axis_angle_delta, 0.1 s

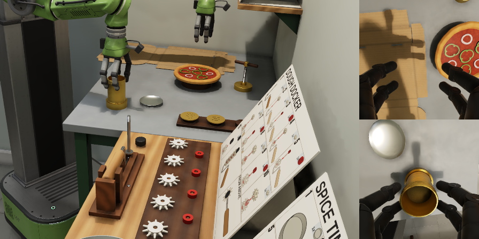R 453 -23 88, 0 -1 -100, 45 -90 0, 55, tips 18 -36 147, 18 36 147, -18 35 147, -18 -35 147. L 419 443 149, 0 0 -100, 49 -87 0, 71, tips 18 44 146, 18 -44 147, -18 -44 147, -18 43 147. Base. Camera 1425 -793 605, -59 66 -46, 72 69 6

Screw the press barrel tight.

right position: 0.0 -0.1 0.0; rotation: 0.01 0.02 1.00 25.0; index: 0.0 0.0 0.0; middle: 0.0 0.0 0.0; ring: 0.0 0.0 0.0
left gripper: 7.2; index: 0.0 0.0 0.0; middle: 0.0 0.0 0.0; ring: 0.0 0.0 0.0
base: 0.0 0.0 0.0
